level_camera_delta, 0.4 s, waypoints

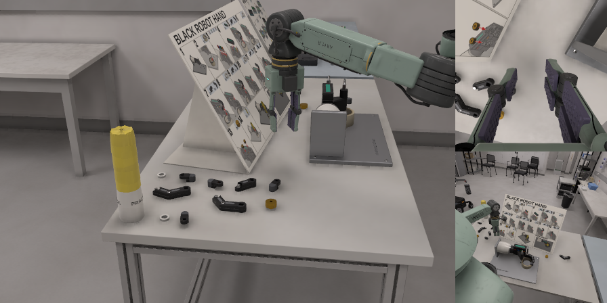R 129 482 1188, 0 100 1, 97 0 25, 38. Base. Camera 609, -1 43 90, 100 2 0

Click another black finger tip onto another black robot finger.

R474525408500577501500 B500500500
